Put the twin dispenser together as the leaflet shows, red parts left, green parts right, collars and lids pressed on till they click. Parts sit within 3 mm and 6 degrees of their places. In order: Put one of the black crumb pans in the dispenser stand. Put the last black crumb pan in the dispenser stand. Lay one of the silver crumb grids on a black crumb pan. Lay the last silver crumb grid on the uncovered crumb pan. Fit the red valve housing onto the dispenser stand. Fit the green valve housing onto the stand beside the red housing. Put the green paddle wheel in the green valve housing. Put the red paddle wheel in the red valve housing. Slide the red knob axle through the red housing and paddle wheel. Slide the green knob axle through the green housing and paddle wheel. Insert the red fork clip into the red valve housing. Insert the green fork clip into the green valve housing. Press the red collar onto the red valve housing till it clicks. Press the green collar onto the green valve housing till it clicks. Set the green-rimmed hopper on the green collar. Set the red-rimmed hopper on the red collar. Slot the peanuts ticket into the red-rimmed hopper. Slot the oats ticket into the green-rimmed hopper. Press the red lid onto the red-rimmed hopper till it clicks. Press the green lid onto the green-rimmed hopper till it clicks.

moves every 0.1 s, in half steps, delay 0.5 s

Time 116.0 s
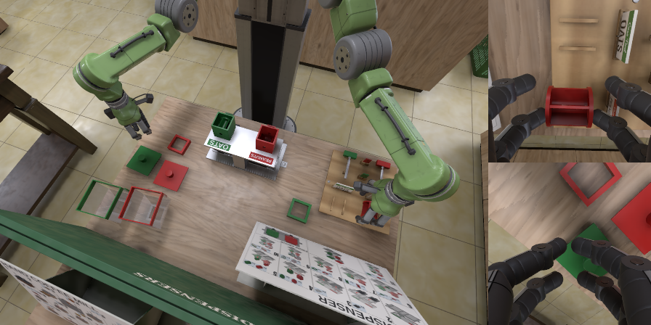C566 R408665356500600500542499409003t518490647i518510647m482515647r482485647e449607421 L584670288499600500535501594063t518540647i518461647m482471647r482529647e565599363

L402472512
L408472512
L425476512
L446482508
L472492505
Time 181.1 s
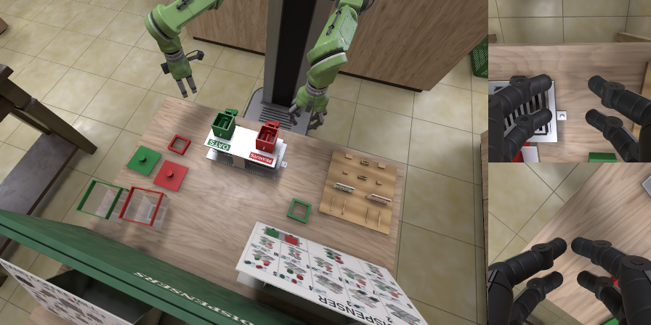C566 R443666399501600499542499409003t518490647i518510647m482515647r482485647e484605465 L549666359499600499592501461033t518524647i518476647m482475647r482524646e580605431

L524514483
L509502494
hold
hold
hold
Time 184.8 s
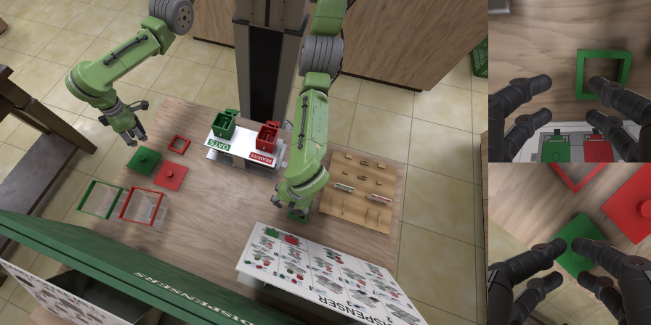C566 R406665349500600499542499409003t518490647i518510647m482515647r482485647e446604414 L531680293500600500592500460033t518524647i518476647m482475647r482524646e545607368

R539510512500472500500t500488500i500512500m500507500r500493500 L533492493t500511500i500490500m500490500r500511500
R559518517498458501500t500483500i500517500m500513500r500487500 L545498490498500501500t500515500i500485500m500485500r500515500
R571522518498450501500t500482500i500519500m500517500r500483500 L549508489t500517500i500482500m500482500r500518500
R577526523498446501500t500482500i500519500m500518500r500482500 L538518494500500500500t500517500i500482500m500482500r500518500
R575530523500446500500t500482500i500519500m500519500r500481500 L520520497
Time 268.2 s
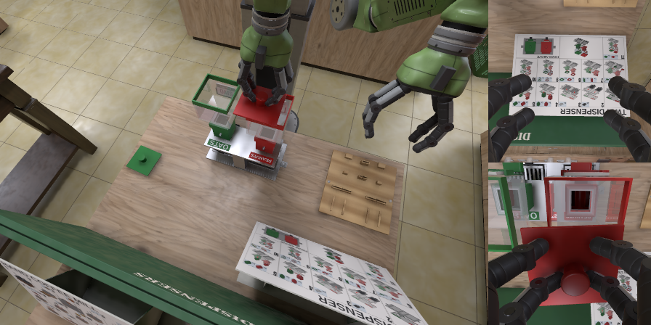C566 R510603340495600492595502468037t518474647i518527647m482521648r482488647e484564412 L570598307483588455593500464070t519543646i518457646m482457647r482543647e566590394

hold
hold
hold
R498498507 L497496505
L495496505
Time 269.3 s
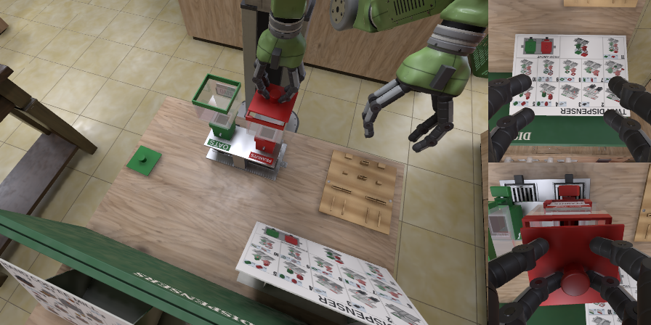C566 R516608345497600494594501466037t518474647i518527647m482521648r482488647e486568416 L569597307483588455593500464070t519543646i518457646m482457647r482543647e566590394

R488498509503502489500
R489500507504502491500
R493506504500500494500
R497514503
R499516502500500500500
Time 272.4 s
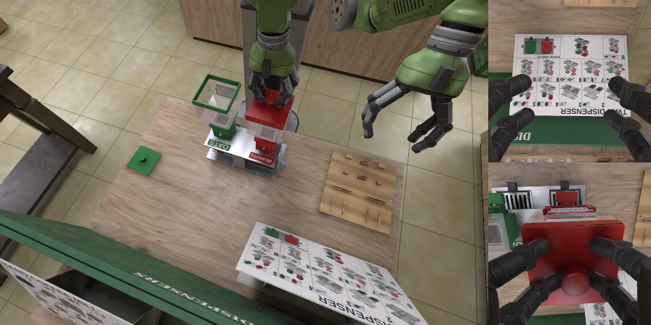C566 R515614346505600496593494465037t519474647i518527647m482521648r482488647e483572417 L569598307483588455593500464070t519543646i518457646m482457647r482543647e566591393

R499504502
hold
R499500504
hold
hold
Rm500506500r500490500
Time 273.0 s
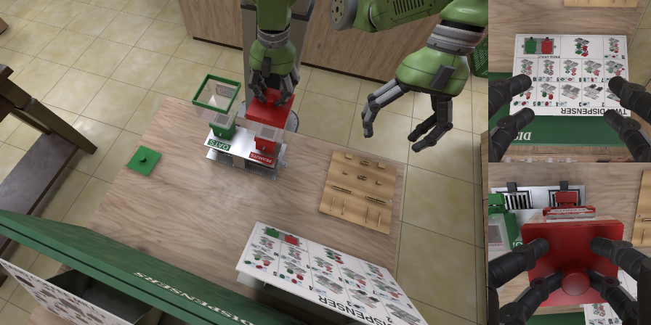C566 R515613346505600496593494465037t519474647i518527647m482521648r482488647e483571417 L569597307483588455593500464070t519543646i518457646m482457647r482543647e566590393

Rm500509500r500492498
Rm500512500r500492498
Rm500507500r500489500
Rm500499499r500492501
Rm500495499
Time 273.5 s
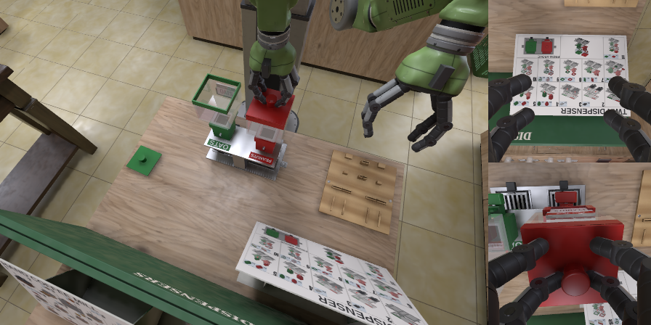C566 R515614346505600496593494465037t519474647i518527647m482521648r482488647e483572418 L569597307483588455593500464070t519543646i518457646m482457647r482543647e566590393

Rr500498501
hold
hold
R502484516
R505468528
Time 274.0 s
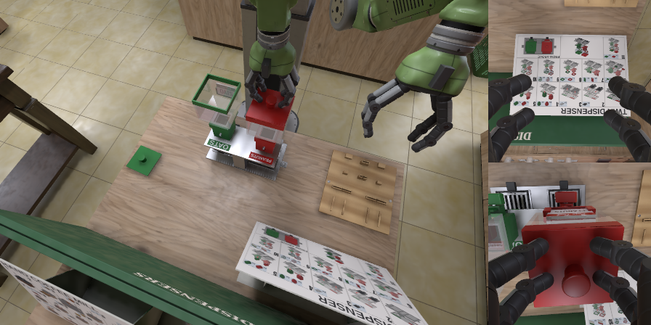C566 R515614346505600496593494465037t519474647i518527647m482530647r482475646e483572418 L569597307483588455593500464070t519543646i518457646m482457647r482543647e566590393

R498460517501494498500
R482460497503486495500
R459462466504480493500
R439464442506478490500
R423470430506478490500
R416478430504480491500
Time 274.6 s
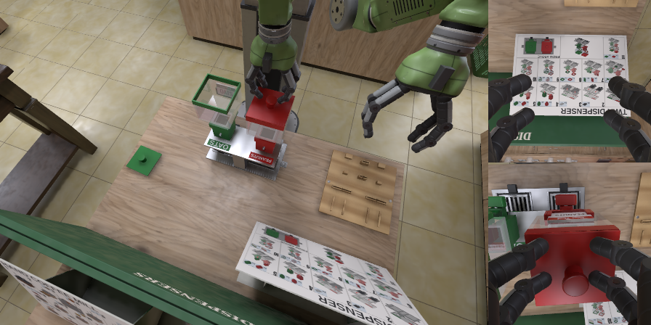C566 R516610349505600496594494465037t519474647i518527647m482526647r482474646e482569420 L569597307483588455593500464070t519543646i518457646m482457647r482543647e566590393

R410492438502484491500
R405506449500488494500
R402526467
R402546483
R407564501497504503500
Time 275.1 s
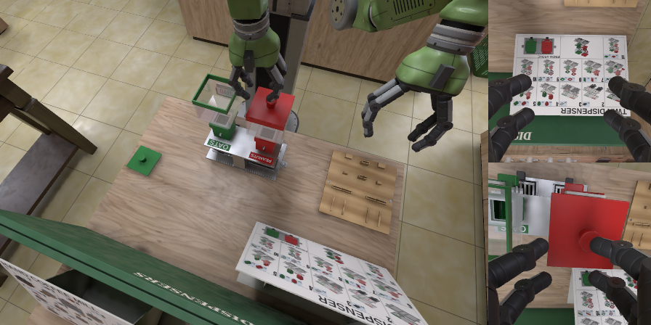C566 R505602339512599501597489480037t519474647i518527647m482526647r482474646e479563410 L569597307483588455593500464070t519543646i518457646m482457647r482543647e566591393

R414572513497506505500
R420578524498510507500
R425578529498512507500
R426580533498512507500
R428578534496512507500
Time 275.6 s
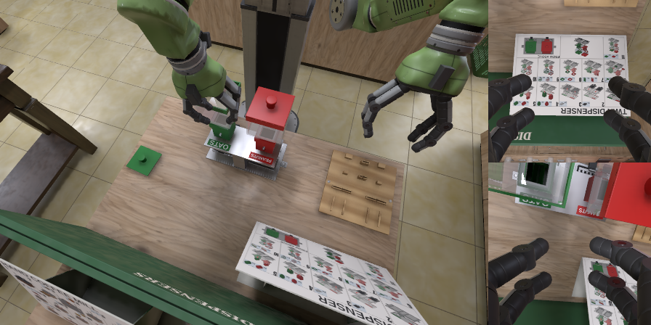C566 R479608326516599504598484489037t519474647i518527647m482526647r482474646e466565400 L569597307483588455593500464070t519543646i518457646m482457647r482543647e566590394

R427580535496514507500
R425580535498514507500
R422576534498512507500
R422574532498512507500
R419572529496512507500
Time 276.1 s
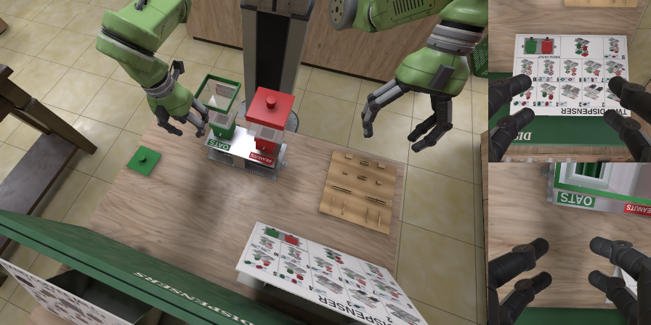C566 R459628332512599501597489480037t519474647i518527647m482526647r482474646e460581408 L569597307483588455593500464070t519543646i518457646m482457647r482543647e566590394

R416570525496512507500
R412566520496510507500
R409562517496510507500
R409562515498508507500
R408564513498508507500
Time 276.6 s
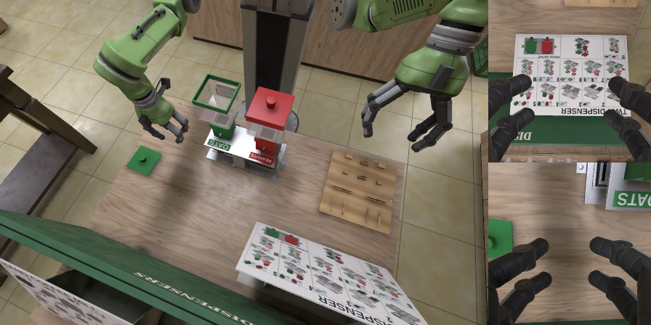C566 R439648340507600498595493469037t519474647i518527647m482526647r482474646e455592416 L569597307483588455593500464070t519543646i518457646m482457647r482543647e566590393

R411566510495508505500
R419568508495506505500
R441560506495504505500
R466548503497504505500
R486526502
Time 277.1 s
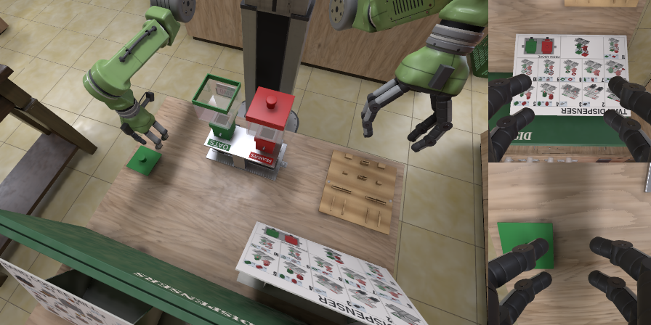C566 R418663344502600496592497462037t519474647i518527647m482526647r482474646e449597417 L569597307483588455593500464070t519543646i518457646m482457647r482543647e566590394

hold
hold
R502498501
hold
hold
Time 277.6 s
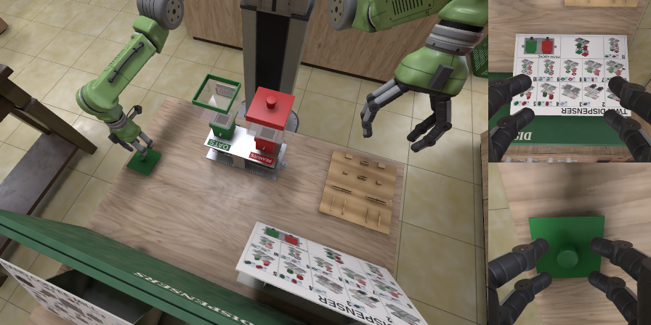C566 R401680346499600494591499458037t519474647i518527647m482526647r482474646e441599414 L569597307483588455593500464070t519543646i518457646m482457647r482543647e566590394

R500500500
hold
R502498499
hold
hold
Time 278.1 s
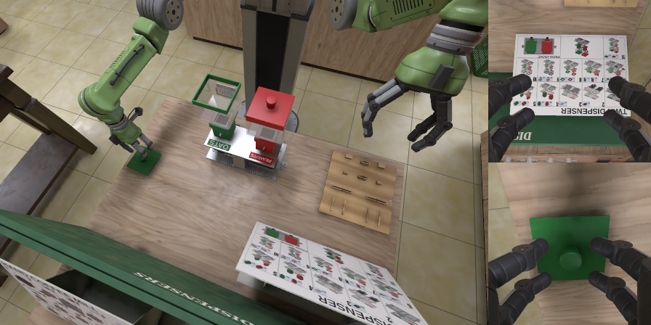C566 R400681345498600494590499457037t519474647i518527647m482526647r482474646e441599413 L569597307483588455593500464070t519543646i518457646m482457647r482543647e566590394

hold
R501518502
R501536502501498502500
R501546504
R501542502
R501532502498500501500
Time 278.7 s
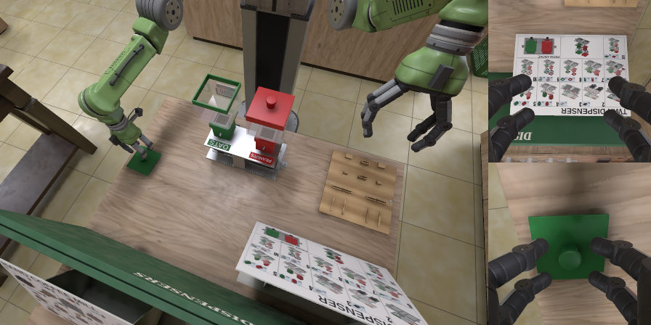C566 R400681345498600494590499457037t519474647i518527647m482526647r482474646e441599413 L569597307483588455593500464070t519543646i518457646m482457647r482543647e566590394

R501518502
R501508504e499506498 Le499498498
Re499506498 Le499496498
hold
Ri500499501
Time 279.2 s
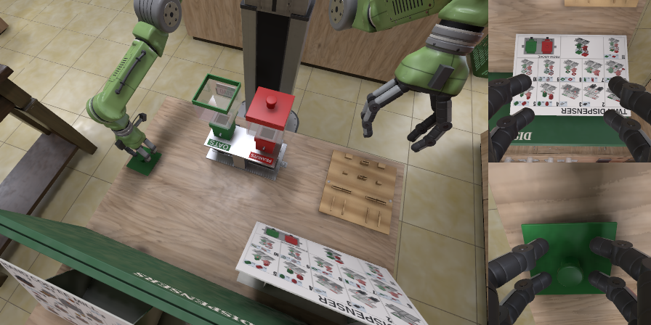C566 R400690345497600494591500458037t519474647i518527647m482526647r482474646e439599411 L569597307483588455593500464070t519543646i518457646m482457647r482543647e566590394

Rm500492500r500508500
Rt500501499m500489500r500510500
Rm500489500r500511501
Rt499500500m500492500r500508500
Rt500499500m500494499r500509499
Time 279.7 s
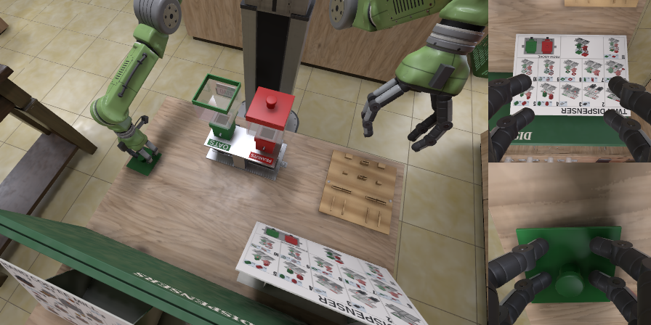C566 R400692345497600494591500458037t519474647i518526646m482526647r482474646e439600410 L569597307483588455593500464070t519543646i518457646m482457647r482543647e566590394

Rm500491498r500513497
Ri500500499m500488496r500513497
Rm500484495
Ri500500499m500483494
Rm500482493
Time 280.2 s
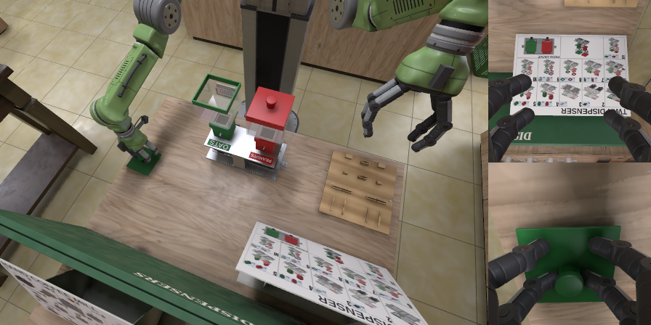C566 R401692345497600494591500458036t518474646i518526647m482517648r482482648e439600410 L569597307483588455593500464070t519543646i518457646m482457647r482543647e566590394

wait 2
R499496504e496482493
R499486504e497484497
R501474502
R501466502
R501462502
R501466502
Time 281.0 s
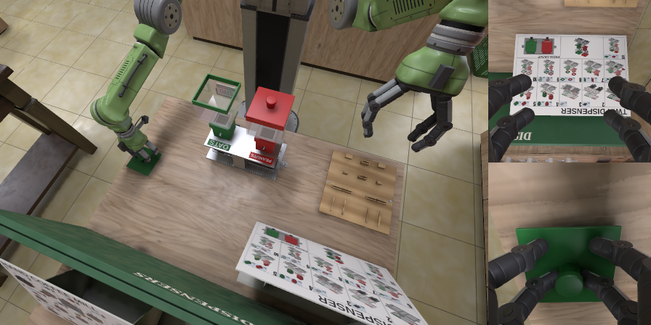C566 R401692345497600493591500458036t518474646i518526646m482516648r482483648e439600410 L569597307483588455593500464070t519543646i518457646m482457647r482543647e566590394

R501480504
R501490502
hold
R500498500
hold
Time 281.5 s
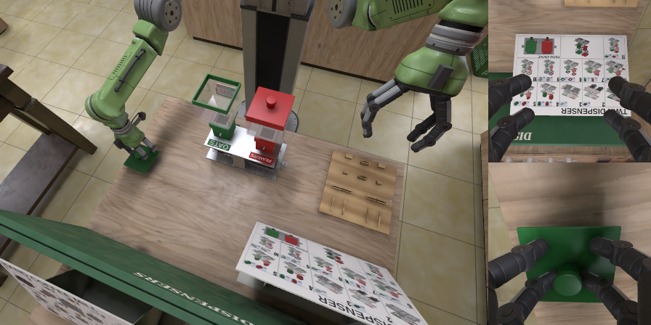C566 R400685345497600493591500458036t518474646i518526646m482515647r482482649e440598412 L569597307483588455593500464070t519543646i518457646m482457647r482543647e566590394

B492499500
B477499500
B460499500
B449500500
B442499500
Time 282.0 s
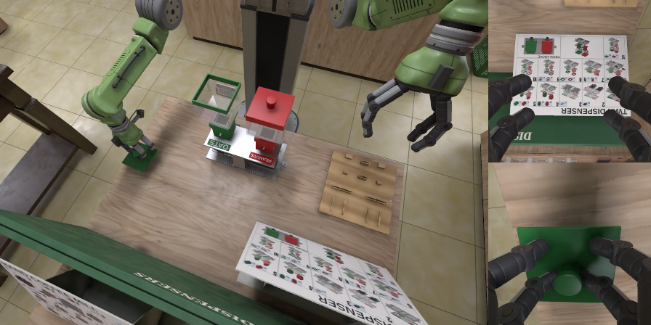C566 R400684345497600494591500458036t518474646i518526646m482515647r482482649e440598413 L569597307483588455593500464070t519543646i518457646m482457647r482543647e566590394

B441499500
B448499500
B461500500
B477500500
hold
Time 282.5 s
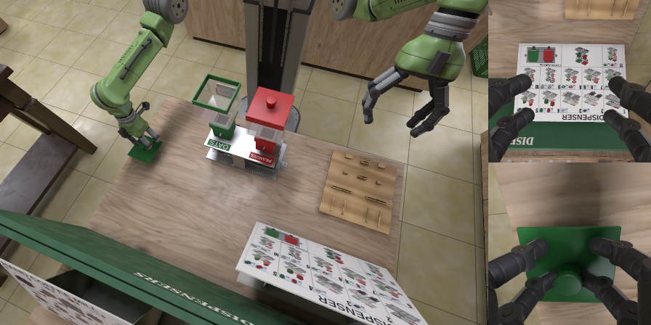C566 R404684357497600494591500458036t518474646i518526646m482515647r482482649e445599426 L573598319483588456593500464070t519543646i518457646m482457647r482543647e570590408

hold
hold
hold
hold
hold
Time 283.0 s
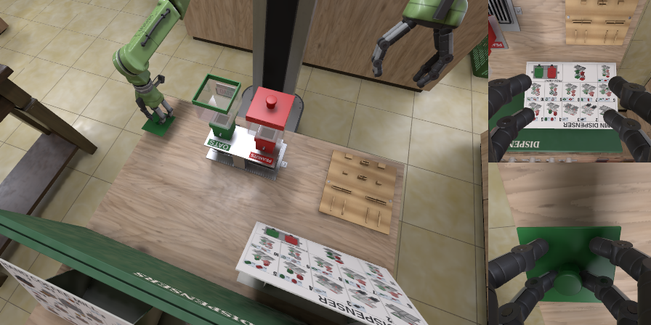C566 R413682382497600493591500458036t518474646i518526646m482515647r482482649e453598447 L582596344482587455593500464070t519543646i518457646m482457647r482543647e578590429

hold
hold
hold
hold
R514474498
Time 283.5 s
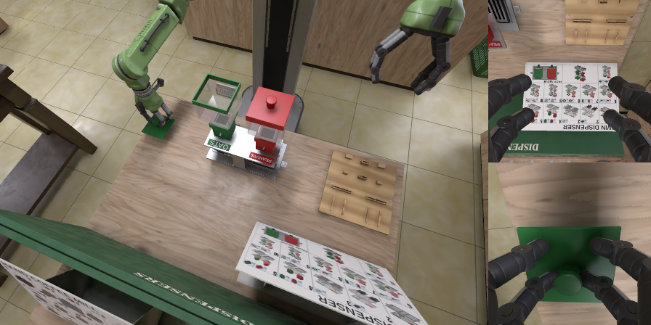C566 R412684379497600494591500458036t518474646i518526646m482515647r482482649e453598447 L581598341483588456593500464070t519543646i518457646m482457647r482543647e578590429

R530446496500502500500
R545420492502504501500
R555408489504506501500
R558398484
R557398482502504499500
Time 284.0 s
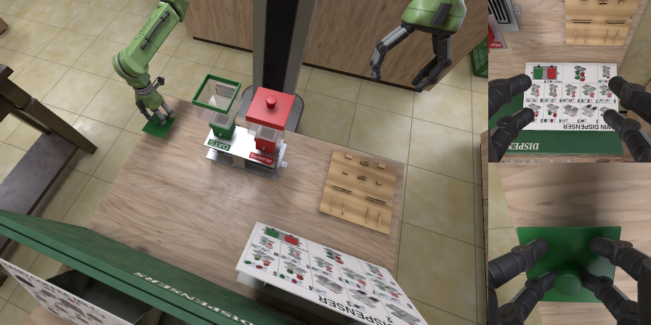C566 R413684380497600494591500458036t518474646i518526646m482515647r482482649e453598447 L581597341483588455593500464070t519543646i518457646m482457647r482543647e578590429

R555398483
R554398485504502499500
R553396488
R553394488
R551392488499498498500
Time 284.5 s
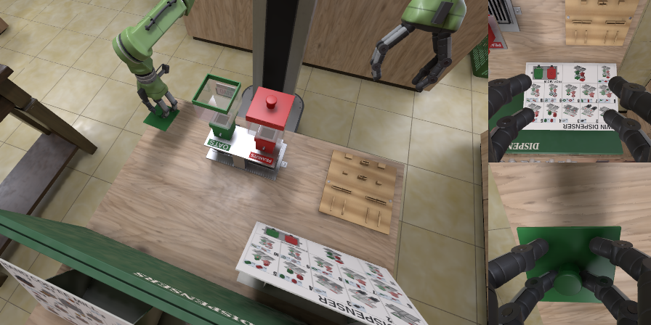C566 R424664377496600495589502455037t518474646i518526646m482515647r482482649e459596450 L582597342483588455593500464070t519543646i518457646m482457647r482543647e578590429

R549392489497496497500
R551394488497494497500
R554398485496492499500
R566408482496492501500
R579422478499492502500
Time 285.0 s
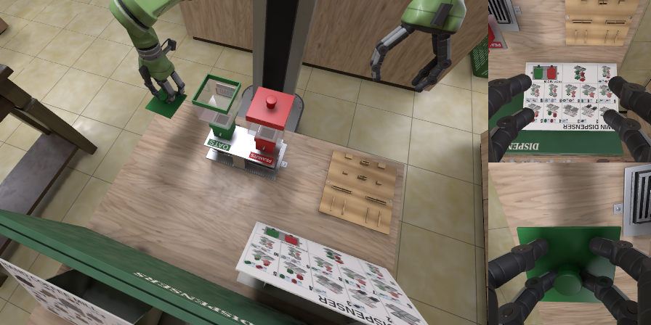C566 R437639373495600496589502454037t518474646i518526646m482515647r482482649e465587448 L581597342483588455593500464070t519543646i518457646m482457647r482543647e578590429

R592438473501494504500
R599456469501496504500
R603478468502498506500e545476467
R598498471504498505500e545488467
R571520480504498505500e534502474
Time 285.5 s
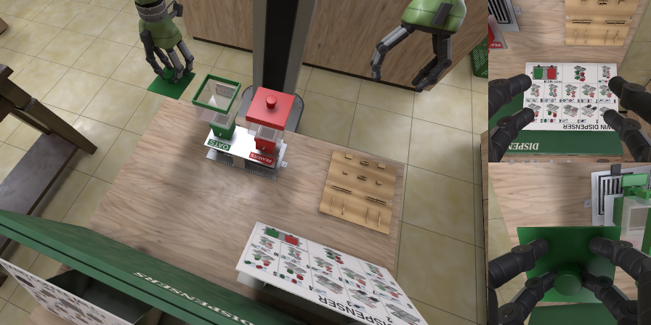C566 R452613368496600492591500459037t518474646i518526646m482515647r482482649e469574446 L581597342483588455593500464070t519543646i518457646m482457647r482543647e578590429

R541532489e520516484 Le501498498
R514526498500500500500
hold
hold
hold
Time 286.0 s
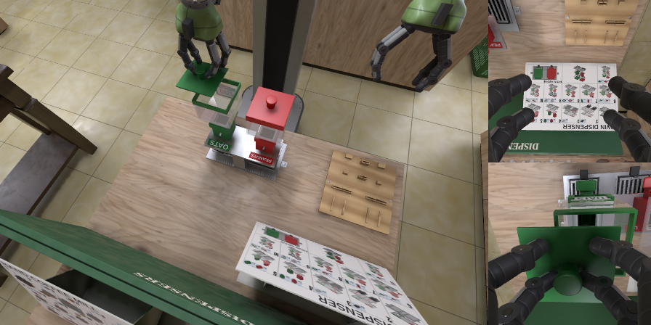C566 R476604360491599494592506462037t518474646i518526646m482515647r482482649e480566438 L582597342483588455593500464070t519543646i518457646m482457647r482543647e578590429

hold
hold
R501498504
hold
hold
